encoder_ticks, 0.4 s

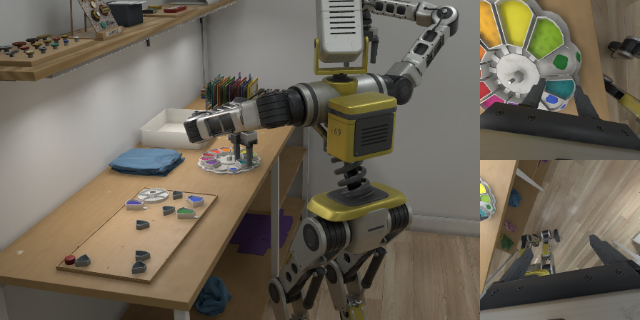R joints -7 127 31 106 -48 97 -149, 341 -317 1154, 0 0 -100, 0 -100 0, 110. L joints 67 27 -78 89 70 -90 -17, 468 101 812, 1 -1 -100, -97 -23 0, 55. Torso joints 374. Base. Camera -1305 1031 1588, 83 -43 -36, -47 -88 -2
1969,3498,2399,3251,1501,3153,356,110,2810,2358,1162,3060,2840,1023,1852,55,374,0,0,2048

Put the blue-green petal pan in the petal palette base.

1969,3498,2399,3251,1501,3153,356,110,2808,2358,1161,3057,2840,1023,1850,50,374,0,0,2048
